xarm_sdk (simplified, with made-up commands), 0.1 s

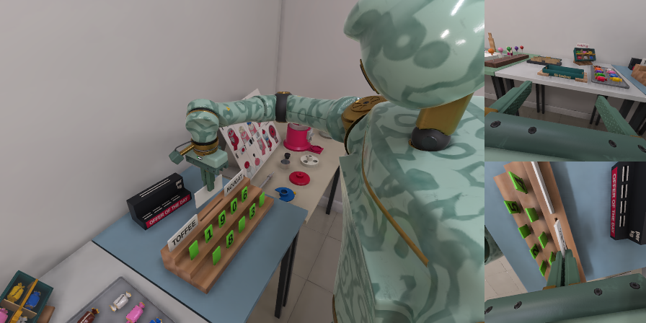R 483 -271 162, 0 0 -100, 89 -46 0, 3. L 277 376 82, 97 -22 -7, -23 -97 -13, 110. Base. Camera 298 301 645, 13 -82 -56, -99 -16 0
right.set_servo_cartesian([483.3, -270.8, 162.3, 180.0, 0.2, 62.7])
right.set_gripper_position(19)
left.set_servo_cartesian([277.1, 375.6, 82.1, -117.5, -81.4, -75.4])
left.set_gripper_position(850)
base.move(0.0, 0.0, 0.0)

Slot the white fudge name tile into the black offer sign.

right.set_servo_cartesian([505.6, -276.3, 199.5, 180.0, 0.2, 43.4])
right.set_gripper_position(0)
left.set_servo_cartesian([277.0, 375.6, 82.0, -117.6, -81.3, -75.3])
base.move(-0.1, -0.1, 0.0)
